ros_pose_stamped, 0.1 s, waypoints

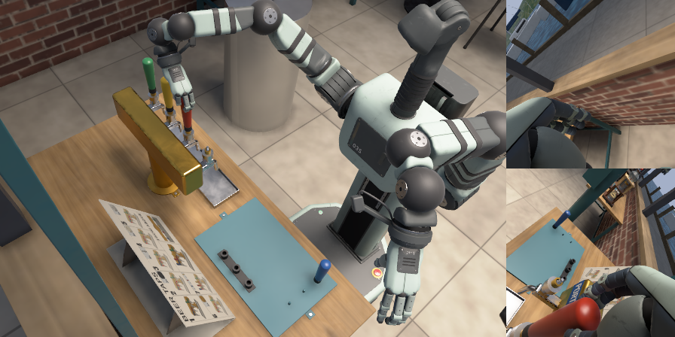R 473 -410 377, -1 0 -100, 15 99 0, 24, tips 12 21 104, 20 58 106, 5 56 105, -8 34 52. L 499 301 542, 1 0 -100, -66 -75 -1, 81, tips 13 10 103, 18 -89 104, 3 -89 105, -11 -90 102. Base. Camera 862 337 1237, -39 -43 -81, -80 60 7
right_pose: {position: {x: 0.4733, y: -0.4096, z: 0.3767}, orientation: {x: -0.075, y: -0.997, z: 0.001, w: 0.003}}
right_gripper: {position: 0.0237}
right_thumb: {thumb_x: 0.0125, thumb_y: 0.0206, thumb_z: 0.1043}
right_index: {index_x: 0.0203, index_y: 0.0577, index_z: 0.1055}
right_middle: {middle_x: 0.0049, middle_y: 0.0560, middle_z: 0.1048}
right_ring: {ring_x: -0.0084, ring_y: 0.0337, ring_z: 0.0525}
left_pose: {position: {x: 0.4987, y: 0.3013, z: 0.5421}, orientation: {x: -0.935, y: 0.353, z: -0.003, w: 0.001}}
left_gripper: {position: 0.0806}
left_thumb: {thumb_x: 0.0126, thumb_y: 0.0103, thumb_z: 0.1033}
left_index: {index_x: 0.0177, index_y: -0.0890, index_z: 0.1043}
left_middle: {middle_x: 0.0034, middle_y: -0.0895, middle_z: 0.1053}
left_ring: {ring_x: -0.0106, ring_y: -0.0901, ring_z: 0.1021}
base: {forward: 0.0000, left: 0.0000, turn_left: 0.000}

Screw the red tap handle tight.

right_pose: {position: {x: 0.4733, y: -0.4096, z: 0.3769}, orientation: {x: -0.147, y: -0.989, z: 0.001, w: 0.004}}
right_gripper: {position: 0.0089}
right_thumb: {thumb_x: 0.0153, thumb_y: 0.0461, thumb_z: 0.0957}
right_index: {index_x: 0.0182, index_y: 0.0419, index_z: 0.1006}
right_middle: {middle_x: 0.0048, middle_y: 0.0454, middle_z: 0.1002}
right_ring: {ring_x: -0.0084, ring_y: 0.0337, ring_z: 0.0505}
left_pose: {position: {x: 0.4985, y: 0.3016, z: 0.5422}, orientation: {x: -0.935, y: 0.355, z: -0.004, w: 0.002}}
base: {forward: 0.0000, left: 0.0000, turn_left: -0.001}
